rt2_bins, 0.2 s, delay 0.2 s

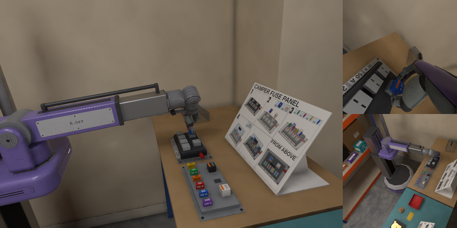R 713 100 72, 15 -2 -99, 9 100 -1, 39, tips 15 21 122, 24 74 123, 6 74 123, -8 30 74, -18 32 65. Base. Camera 440 -820 530, 18 92 -36, 97 -23 -9

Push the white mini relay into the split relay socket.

0 128 121 147 128 128 128 150 128 128 128 128 128 128 128 128 128 128 128 128 128 128 128 128 128 128
